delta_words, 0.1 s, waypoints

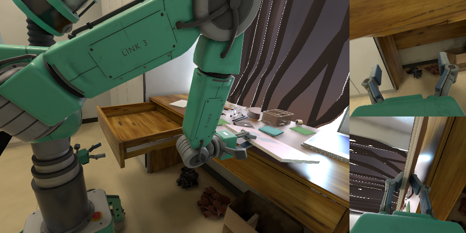R 260 242 468, 93 1 36, -1 100 0, 11. L -406 530 833, 84 -14 53, 54 0 -84, 116. Base. Camera 1071, 1 34 94, 100 -4 0

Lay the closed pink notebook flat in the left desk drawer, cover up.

R left 45 up 4 away 34 ccw 5 tipright 1 close 11 L left 1 down 1 away 1 tipaway 0 B500500500
